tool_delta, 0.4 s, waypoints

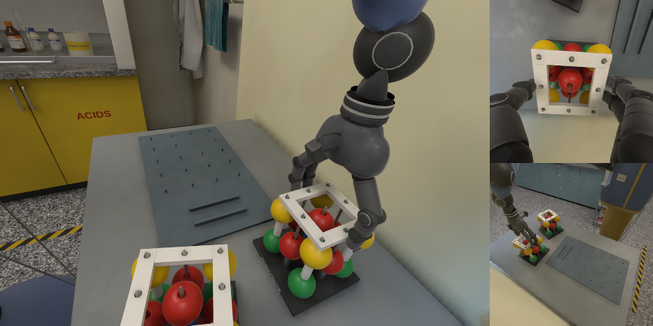R 172 295 287, 1 100 0, -42 0 91, 117, tips 0 -73 177, 15 67 178, -15 67 178. Base. Camera 471, 5 59 81, 100 -9 0

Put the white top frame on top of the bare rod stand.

R500500502500500500501t500498500i500501500m500501500 B500500500
